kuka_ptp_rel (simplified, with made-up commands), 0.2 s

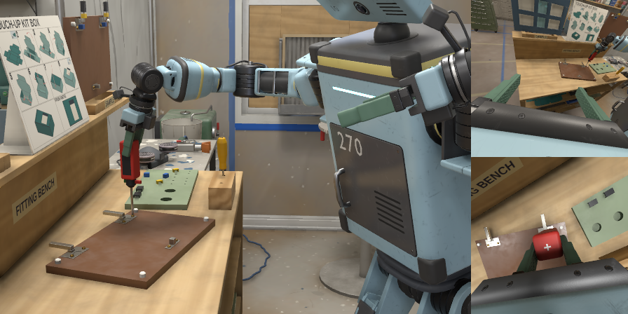R joints 77 80 -59 91 73 -85 50, 458 -585 216, 21 -17 -96, -64 -76 0, 42. L joints 99 111 -59 132 141 -47 -32, 328 333 461, 61 -69 -39, -76 -66 -1, 110. Torso joints 492. Base. Camera 790 1025 600, -36 -90 -24, -93 37 0

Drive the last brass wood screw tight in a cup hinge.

R: PTP_REL {A1 -0.10, A2 0.46, A3 0.19, A4 0.13, A5 0.55, A6 0.67, A7 -2.15}
R: GRIP(32.7)
